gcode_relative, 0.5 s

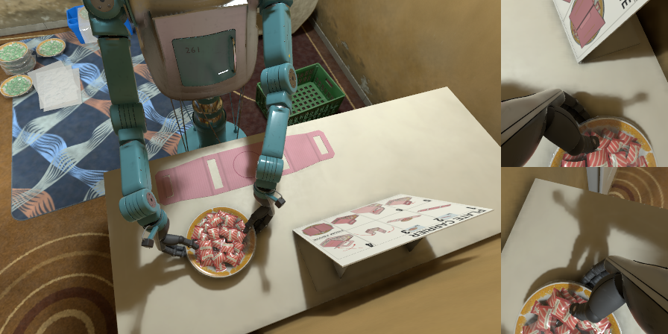R 674 -210 41, 46 73 -51, 0 -57 -82, 34, tips 15 22 124, 21 71 125, 4 71 125. L 675 -19 39, 45 -73 -51, 0 -57 82, 33, tips 15 -23 124, 21 -71 125, 4 -70 125. Base. Camera 854 -125 852, -42 19 -89, 32 95 5

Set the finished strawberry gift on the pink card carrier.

T1 G91 G1 X0.0 Y0.0 Z0.0 A0.0 B0.0 C0.0 S19.8
T1 M100 (thumb) 0.0 9.2 -0.5
T1 M100 (index) 0.0 -6.8 0.1
T1 M100 (middle) 0.0 -6.0 -0.4
T2 G91 G1 X0.0 Y0.0 Z0.0 A0.0 B0.0 C0.0 S18.8
T2 M100 (thumb) 0.1 -8.6 -0.6
T2 M100 (index) 0.0 6.8 0.0
T2 M100 (middle) 0.0 9.2 0.1
